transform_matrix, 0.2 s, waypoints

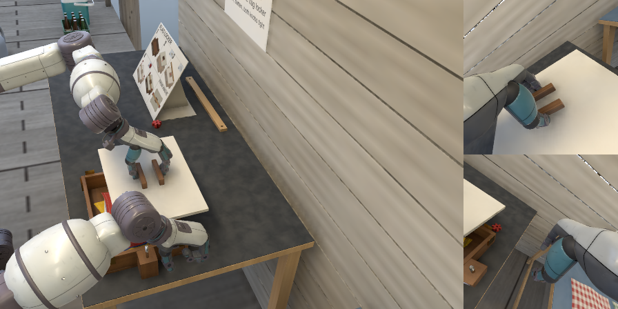R 700 -601 169, 0 0 -100, 100 1 0, 35, tips 21 20 153, 21 96 155, 9 54 92. L 692 -234 162, 1 0 -100, -100 -1 -1, 63, tips 21 -19 153, 30 -102 155, 6 -103 154. Base. Camera 491 -1246 1050, 34 71 -62, 92 -37 7
right matrix: -0.006 1.000 0.000 0.700 1.000 0.006 0.000 -0.601 0.000 0.000 -1.000 0.169; gripper: 0.035; thumb: 0.021 0.020 0.153; index: 0.021 0.096 0.155; middle: 0.009 0.054 0.092
left matrix: 0.009 -1.000 0.010 0.692 -1.000 -0.009 -0.001 -0.234 0.001 -0.010 -1.000 0.162; gripper: 0.063; thumb: 0.021 -0.019 0.153; index: 0.030 -0.102 0.155; middle: 0.006 -0.103 0.154
base: 0.000 0.000 0.000

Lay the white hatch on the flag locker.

right matrix: -0.006 1.000 0.001 0.699 1.000 0.006 -0.001 -0.601 -0.001 0.001 -1.000 0.169
left matrix: 0.008 -1.000 0.002 0.645 -1.000 -0.008 0.002 -0.248 -0.002 -0.002 -1.000 0.159; gripper: 0.048; thumb: 0.023 -0.050 0.147; index: 0.030 -0.082 0.152; middle: 0.006 -0.091 0.152
